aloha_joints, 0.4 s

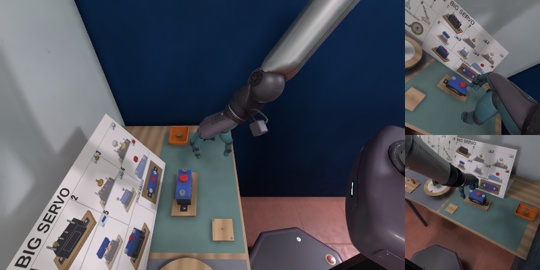R joints 37 45 44 126 23 -10 -70, 460 90 208, 0 0 -100, 80 60 0, 63, tips 15 8 125, 24 86 126, 6 86 126, -9 41 66, -21 39 59. Torso joints 791. Base. Camera 257 384 616, 46 -57 -69, -79 -61 -3
[0.646, 0.790, 0.775, 2.194, 0.393, -0.180, -1.216, 0.66, 0.015, 0.008, 0.125, 0.024, 0.086, 0.126, 0.006, 0.086, 0.126, -0.009, 0.041, 0.066, -0.021, 0.039, 0.059, 0.791, 0.000, 0.000, 0.000]

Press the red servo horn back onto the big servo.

[0.702, 0.788, 0.795, 2.229, 0.362, -0.182, -1.218, 0.66, 0.015, 0.007, 0.125, 0.024, 0.086, 0.126, 0.006, 0.086, 0.126, -0.010, 0.040, 0.065, -0.021, 0.039, 0.059, 0.791, 0.000, 0.000, 0.000]
